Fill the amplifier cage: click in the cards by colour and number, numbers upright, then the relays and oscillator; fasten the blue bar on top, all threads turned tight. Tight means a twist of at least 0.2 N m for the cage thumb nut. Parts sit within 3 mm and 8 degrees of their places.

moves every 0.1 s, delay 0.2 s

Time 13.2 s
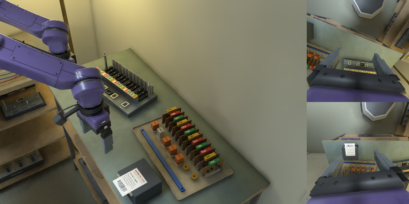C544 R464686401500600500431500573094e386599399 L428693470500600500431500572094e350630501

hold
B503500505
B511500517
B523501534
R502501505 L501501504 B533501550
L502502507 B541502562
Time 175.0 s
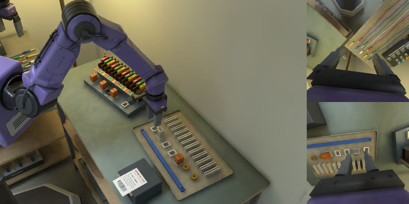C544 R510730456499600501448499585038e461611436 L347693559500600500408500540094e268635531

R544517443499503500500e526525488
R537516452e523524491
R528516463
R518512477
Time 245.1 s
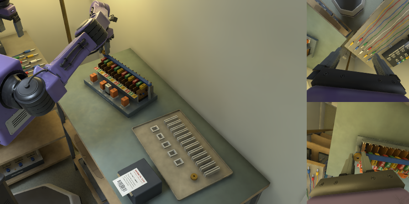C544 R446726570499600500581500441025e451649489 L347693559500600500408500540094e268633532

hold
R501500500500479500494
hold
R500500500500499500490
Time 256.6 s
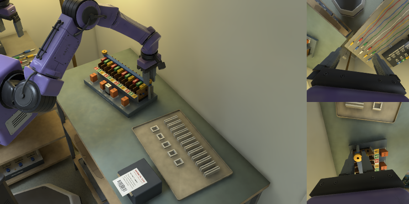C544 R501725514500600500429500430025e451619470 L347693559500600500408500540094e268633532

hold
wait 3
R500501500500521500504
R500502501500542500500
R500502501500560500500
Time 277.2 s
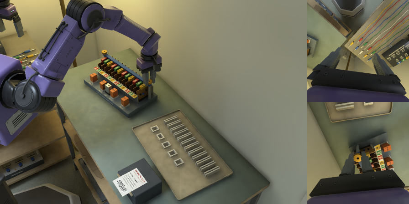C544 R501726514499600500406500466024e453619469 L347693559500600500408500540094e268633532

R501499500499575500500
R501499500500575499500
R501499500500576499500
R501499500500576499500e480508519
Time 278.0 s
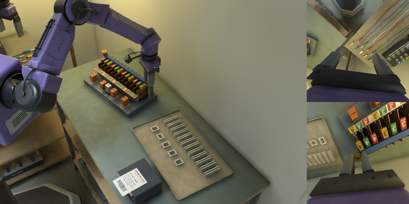C544 R501726514499600500475500597024e440623481 L347693559500600500408500540094e268633532

R501499500500576499500e485510513
R501499500500576499500
R501499500499576500500
R501499500499576500500e489511511
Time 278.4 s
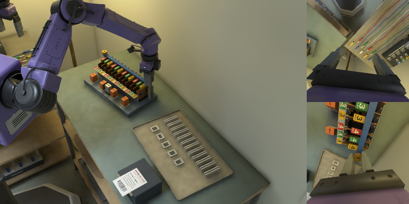C544 R501726514500600500554500584024e436626485 L347693559500600500408500540094e268633532

R501499500499572500500
R501499500500553500500
hold
hold
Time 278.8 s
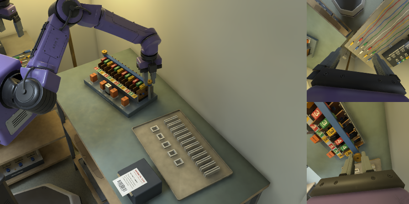C544 R501726514499600500597501523024e433629488 L347693559500600500408500540094e268633532

hold
hold
hold
R501499500500477499510
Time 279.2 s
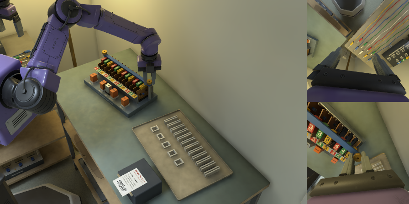C544 R501726514499600500599501512024e433629488 L347693559500600500408500540094e268633532

R501499500500454499500e504495496
R500500499500434500500
R500500499500427500500
R499500499500425500500
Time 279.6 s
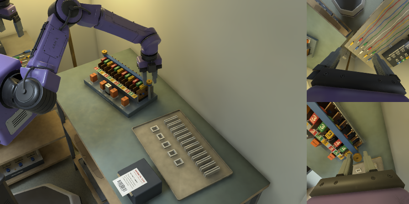C544 R501726514500600500588500547034e434628487 L347693560500600500408500540094e268633532

R500500500500425500500e510492490
R500500500500424500500
R500500500500424500500
R500499500500424500500
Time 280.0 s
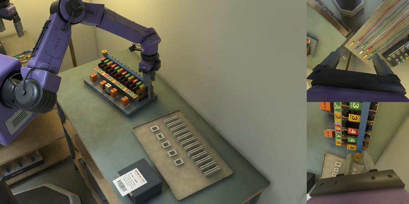C544 R501726514500600500526500597034e437625484 L347693559500600500408500540094e268633532

R500500500500424500500e514491487
R500500500500424500500
R500500500500424500500
R500499500500425500500
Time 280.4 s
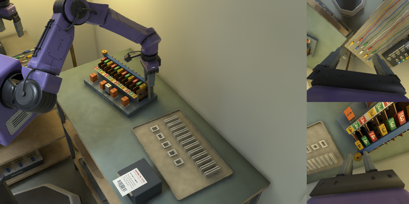C544 R501726514500600500446500584034e442622479 L347693559500600500408500540094e268633532

R500499500500425500500
R500500500500425500500e518495482
R500500500500424500500
R500500500500424500500
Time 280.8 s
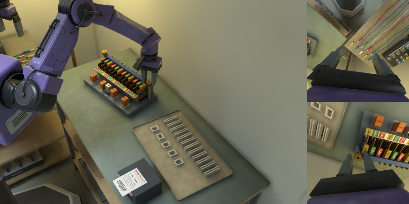C544 R501726514500600500402500517034e448620473 L347693559500600500408500540094e268633532

R500499500500424500500
R500499500500424500500
R500500500500425500500e521500479
R500500500500425500500
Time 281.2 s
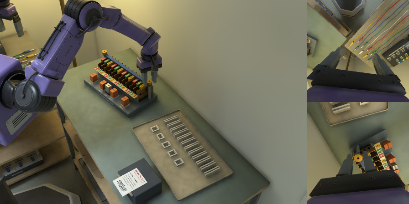C544 R501726514500600500421500439034e455619467 L347693559500600500408500540094e268633532

R500500500500425500500
R500500500500424500500
R500500500501424500500
R500499500501424501500
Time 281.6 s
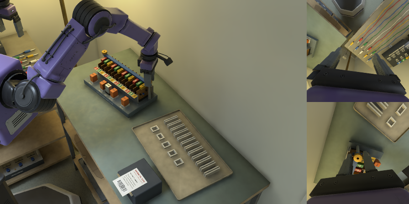C544 R501726514500600499491499400034e462620460 L347693559500600500408500540094e268633532

R500500500500425501500
R500500500500425500500e521514478
R500500500500433500488
R500500500500471500500e510508489
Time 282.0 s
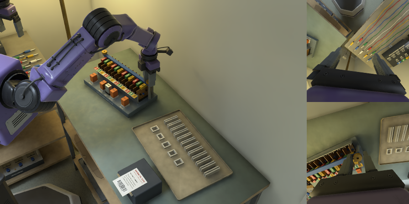C544 R501726514500600500568500427034e470624452 L347693559500600500408500540094e268633532

R500499500500515500500
R500499500500551500496
R500499500500568500500
R500499500500574500500
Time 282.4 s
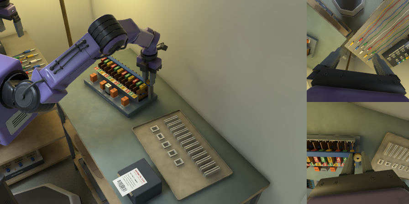C544 R501726514500600500574500433024e471625451 L347693559500600500408500540094e268633532

R500499500500575499500
R501499500500576499500
R501499500499576499500
R501499500499576499500
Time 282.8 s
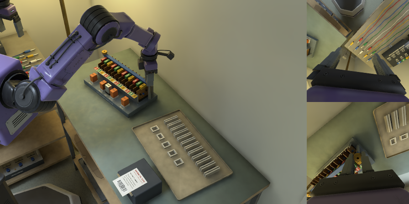C544 R501726514499600500502500400024e464621457 L347693559500600500408500540094e268633532

R501499500499576500500
R501499500499575500500e474497526
R501499500499575500500
R501499500499575499500
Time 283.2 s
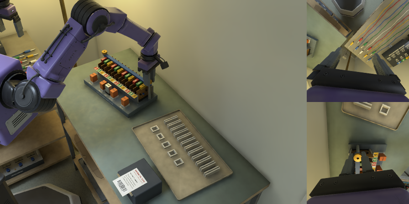C544 R501726514499600500427500431024e457619465 L347693559500600500408500540094e268633532

R501499500499576499500
R501499500499576499500
R501499500500576500500
R501499500500575500500
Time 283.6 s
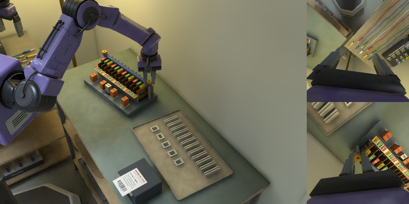C544 R501726514500600500400500507024e449619472 L347693559500600500408500540094e268633532

R501499500500575500500e479508520
R501499500499575500500
R501499500499576500500
R501499500499576499500
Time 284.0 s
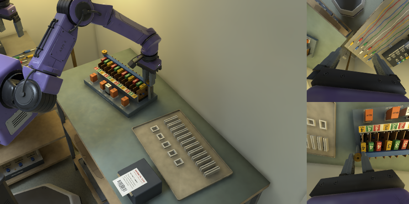C544 R501726514499600500438499578024e443622478 L347693559500600500408500540094e268633532

R501499500499576499500
R501499500499575499500
R501499500499575499500e485510513
R501499500499575499500
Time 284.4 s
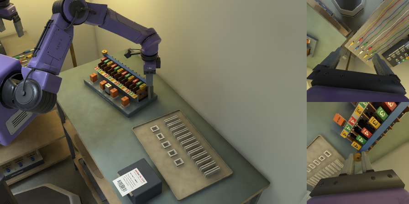C544 R501726514499600500516500599024e439624483 L347693559500600500408500540094e268633532

R501499500500576499500
R501499500500576500500e488510511
R501499500500572500500
R501499500500553500500
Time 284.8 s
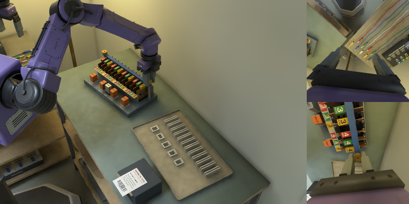C544 R501726514499600500583500555024e435627486 L347693559500600500408500540094e268633532

hold
hold
R500500500500495500500
hold
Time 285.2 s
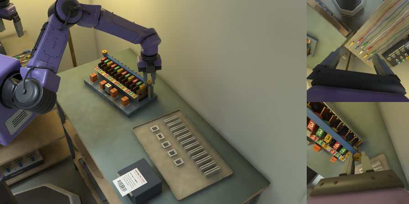C544 R501726514499600500599501514024e433629488 L347693559500600500408500540094e268633532

hold
hold
hold
R500500499500503500490
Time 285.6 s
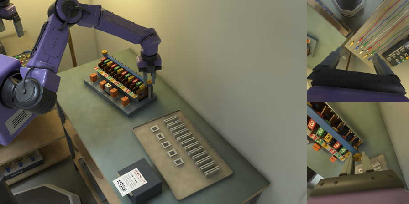C544 R501726514500600500598500519024e433629488 L347693559500600500408500540094e268633532

R500500499500507500500
R500500499500508500500
hold
hold
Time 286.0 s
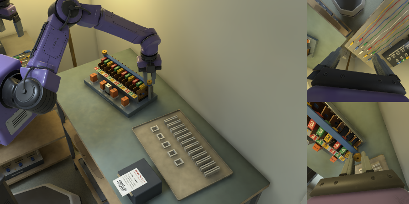C544 R501726514500600500599500516023e433629488 L347693559500600500408500540094e268633532

R500500500
hold
hold
R500500500500502500511
hold
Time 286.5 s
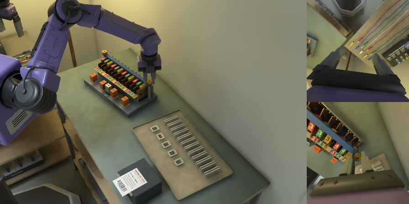C544 R501726514500600500599500514023e433629488 L347693559500600500408500540094e268633532

hold
hold
R500498500
R500489500
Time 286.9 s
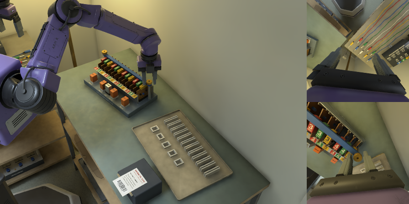C544 R501726514500600500599500512034e433629488 L347693559500600500408500540094e268633532

R500478500500497500503
R500469499500484500500
R499466498500469500507e494482489
R498467497500457500500e495482488
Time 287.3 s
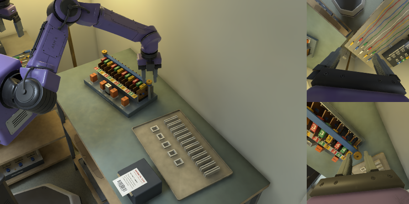C544 R501721514500600500599500516037e432626486 L347693560500600500408500540094e268633532

R497471497500450500506
R496474496500447500500
R495477495500446500506
R493478493500445500500
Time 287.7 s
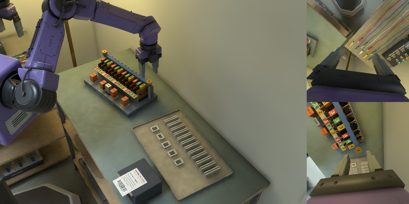C544 R500711513500600500579500562050e431620482 L347693559500600500408500540094e268633532

R492480491500445500507e496481483
R489481488500445500500
R487484486499446500507
R484487484499449500500
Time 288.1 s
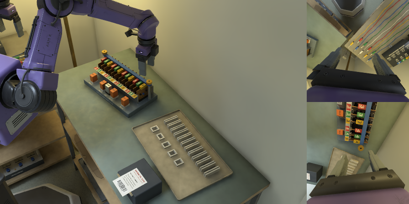C544 R498705511500600500530500595063e430614476 L347693559500600500408500540094e268633532

R483492484500455500500
R488495487500469500500
R493498492
R498499497500493500500
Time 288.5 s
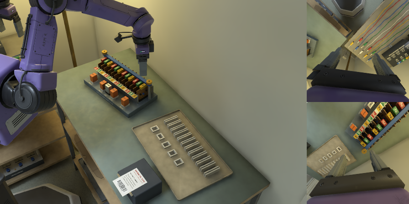C544 R493701506500600500480500598070e427608470 L347693559500600500408500540094e268633532

hold
hold
hold
hold
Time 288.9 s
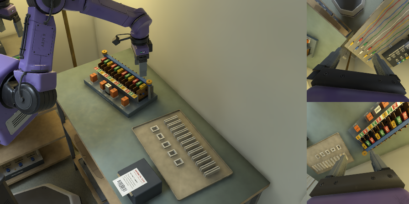C544 R492701505500600500474500596070e427607469 L347693560500600500408500540094e268633532

hold
hold
hold
hold
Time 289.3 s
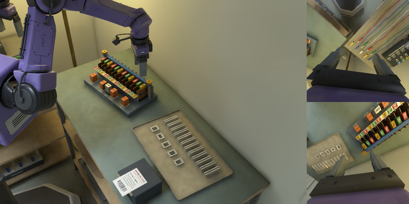C544 R492701505500600500474500596070e427607469 L347693559500600500408500540094e268633532

hold
hold
hold
hold
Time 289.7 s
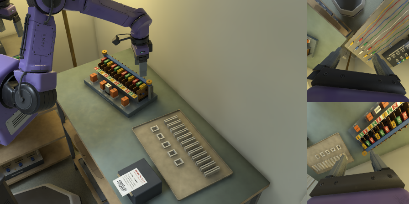C544 R492701505500600500474500596070e427607469 L347693559500600500408500540094e268633532

done
